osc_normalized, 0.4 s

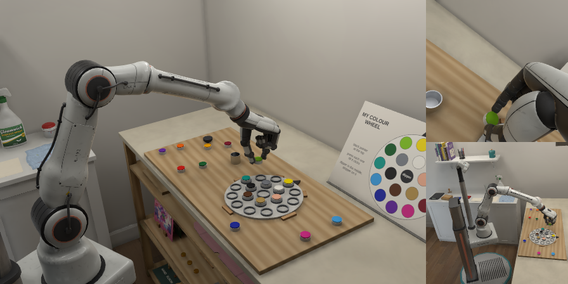R 702 -208 86, 1 1 -100, 91 -41 0, 12, tips 21 42 177, 22 88 178, 10 62 94, -14 58 83, -30 58 75. Base. Camera -442 -905 805, 71 55 -44, 58 -81 -7

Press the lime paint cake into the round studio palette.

[-0.081, -0.385, -0.058, -0.002, -0.005, -0.345, 1.00, 0.000, 0.000, 0.000, 0.000, 0.000, 0.000, 0.001, 0.011, -0.016, 0.000, 0.012, -0.015, -0.005, 0.009, -0.010, 0.000, 0.000, 0.000]
